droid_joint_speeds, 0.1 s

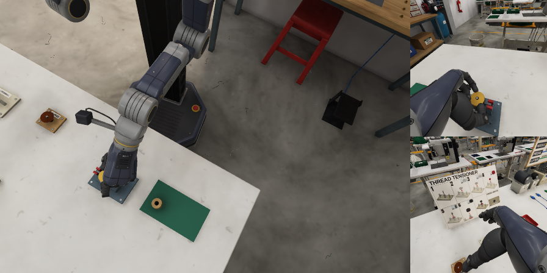R joints -4 8 21 143 1 -103 50, 394 -255 280, 44 40 -80, 59 -80 -7, 96, tips 15 -12 123, 21 106 124, 4 106 125, -13 107 122, -28 104 102. L joints -51 7 46 95 0 -53 39, 527 105 78, 22 -47 -86, -91 -42 0, 16, tips 18 -25 106, 18 -67 107, 6 -45 64, -10 -43 56, -22 -42 51. Torso joints 656. Base. Camera 571 343 724, -36 -3 -93, -33 94 9

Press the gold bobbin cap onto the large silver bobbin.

[0.00, 0.01, 0.00, 0.00, 0.00, 0.00, 0.00, 0.00, 0.000, 0.000, 0.000, 0.000, 0.000, 0.000, 0.000, 0.000, 0.000, 0.000, 0.000, 0.000, 0.000, 0.000, 0.000, 0.01, -0.02, 0.00, -0.06, 0.02, 0.07, 0.00, 0.99, 0.001, -0.010, -0.002, 0.000, 0.000, 0.000, 0.000, 0.000, 0.000, 0.000, 0.000, 0.000, 0.000, 0.000, 0.000, -0.001, 0.000, 0.000, 0.00]
